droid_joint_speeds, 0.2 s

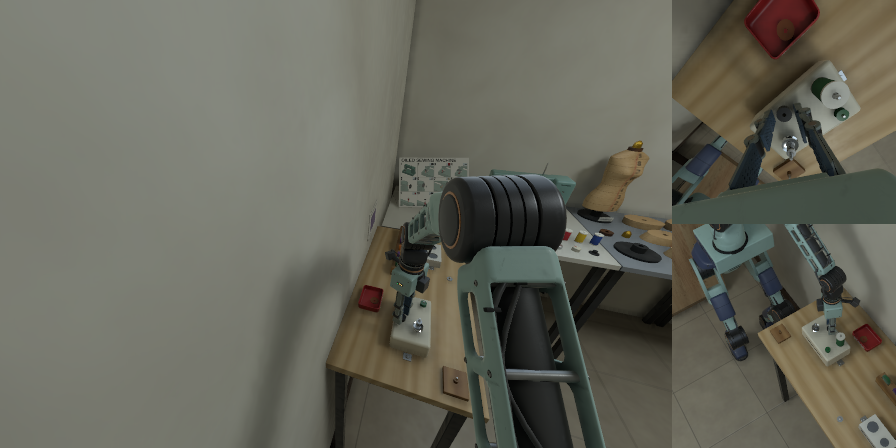R joints -19 40 -6 92 5 48 127, 553 139 81, 0 0 -100, 90 -43 0, 35. Torso joints 284. Camera 5 164 703, 81 28 -52, 32 -95 0

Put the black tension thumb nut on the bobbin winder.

[0.00, 0.00, 0.00, 0.02, 0.00, -0.02, 0.00, 0.75, 0.000]
